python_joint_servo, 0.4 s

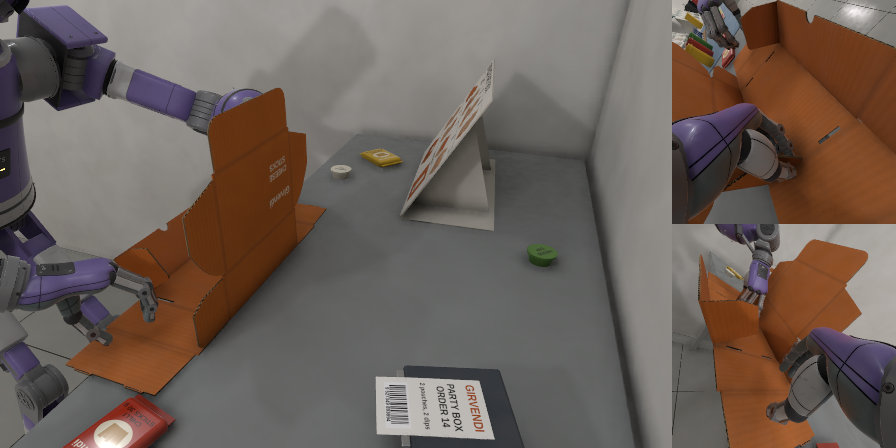R joints 77 57 -48 92 105 -43 -50, 589 -199 898, 30 28 -91, 47 79 40, 47, tips 15 15 125, 21 77 126, 4 77 125, -12 77 121. L joints 90 33 -51 82 71 -80 -52, 601 140 867, 21 24 -95, -13 97 22, 0, tips 15 -34 126, 24 -46 119, 5 -47 107, -19 -118 120. Torso joints 375. Base. Camera 1081 -553 1336, -39 79 -47, 90 44 0
right.servo_j([1.348, 1.002, -0.833, 1.607, 1.835, -0.753, -0.869])
right.gripper.move(0.047)
right.move_thumb(0.015, 0.015, 0.125)
right.move_index(0.021, 0.077, 0.126)
right.move_middle(0.004, 0.077, 0.125)
right.move_ring(-0.012, 0.077, 0.121)
left.servo_j([1.569, 0.568, -0.886, 1.427, 1.237, -1.399, -0.899])
left.gripper.move(0.000)
left.move_thumb(0.015, -0.034, 0.126)
left.move_index(0.024, -0.046, 0.119)
left.move_middle(0.005, -0.047, 0.107)
left.move_ring(-0.019, -0.118, 0.120)
torso.move(0.375)
base.move(0.000, 0.000, 0.000)

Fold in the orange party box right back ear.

right.servo_j([1.467, 0.693, -0.724, 1.035, 1.971, -0.952, -1.378])
right.gripper.move(0.044)
right.move_thumb(0.015, 0.018, 0.124)
right.move_index(0.021, 0.076, 0.126)
right.move_middle(0.004, 0.076, 0.125)
left.servo_j([1.564, 0.553, -0.911, 1.387, 1.215, -1.399, -0.911])
left.move_thumb(0.018, -0.051, 0.122)
left.move_index(0.020, -0.039, 0.115)
left.move_middle(0.004, -0.043, 0.104)
left.move_ring(-0.019, -0.117, 0.120)
